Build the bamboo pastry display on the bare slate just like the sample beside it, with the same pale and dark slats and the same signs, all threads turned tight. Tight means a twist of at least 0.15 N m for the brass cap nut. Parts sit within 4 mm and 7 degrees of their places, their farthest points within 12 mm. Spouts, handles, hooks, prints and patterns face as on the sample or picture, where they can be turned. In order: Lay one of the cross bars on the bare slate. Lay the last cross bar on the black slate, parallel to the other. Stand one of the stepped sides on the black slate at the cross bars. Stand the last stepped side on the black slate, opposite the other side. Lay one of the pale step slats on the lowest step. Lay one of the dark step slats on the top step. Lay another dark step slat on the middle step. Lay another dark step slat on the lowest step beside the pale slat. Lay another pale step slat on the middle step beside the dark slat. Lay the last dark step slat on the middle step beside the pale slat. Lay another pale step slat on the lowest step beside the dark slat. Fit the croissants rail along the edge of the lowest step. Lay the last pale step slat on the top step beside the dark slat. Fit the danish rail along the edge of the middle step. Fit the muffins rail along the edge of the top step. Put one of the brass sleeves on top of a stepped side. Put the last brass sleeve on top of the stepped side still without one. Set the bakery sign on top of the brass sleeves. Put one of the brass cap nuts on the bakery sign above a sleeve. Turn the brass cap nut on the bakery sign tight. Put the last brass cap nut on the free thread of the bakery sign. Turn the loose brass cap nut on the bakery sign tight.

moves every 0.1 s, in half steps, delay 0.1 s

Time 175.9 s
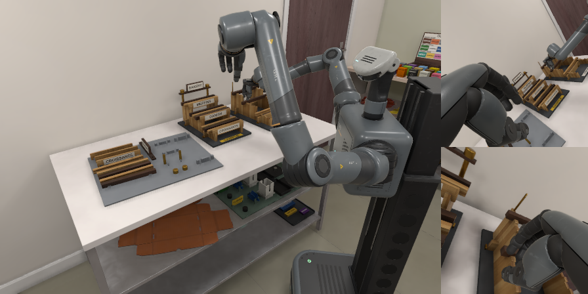C529 R532638658489598517476480595019t517529624i525564625m506565624r486565621e623574592 L505552466502592540514539409030t517476623i526430625m506430624r485430621e545591391

B517501563
L501500496 B518501568
B519501572
B519501576
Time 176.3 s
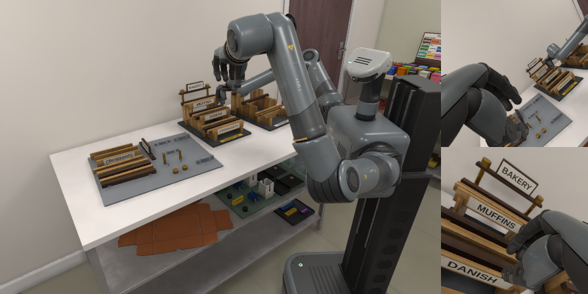C529 R488639633486598515457480588019t517529624i525564625m506565624r486565621e594574588 L502552439494592539533539414030t517476623i526430625m506430624r485430621e556591375

B520501578
R500498498 L500500498 B520502577
B519502576
B518502572
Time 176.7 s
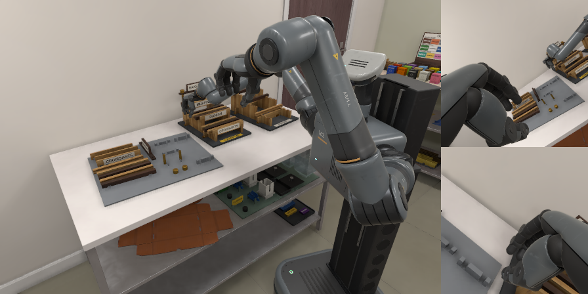C529 R446638594483598511437480575019t517529624i525564625m506565624r486565621e559574576 L506552409484592537552539424030t517476623i526430625m506430624r485430621e573591360

B517501566
B515501560
R502500502 B513501554
R502500502 B511501547
